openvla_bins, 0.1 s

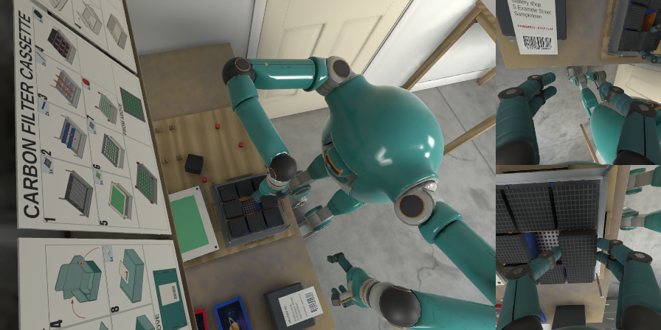R 67 107 984, -11 42 90, 95 -23 22, 49, tips 0 -33 145, 12 33 146, -12 33 147. L 237 297 799, -24 10 97, -24 -97 4, 67, tips 0 43 145, 12 -42 147, -12 -42 147. Base. Camera 1004, 11 -41 -91

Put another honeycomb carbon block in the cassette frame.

128 128 130 128 128 128 70 128 128 128 128 128 128 128 128 128 128 128 128 128 128 128 136 128 128 128 128 128 128 128 128 128 128 128 128
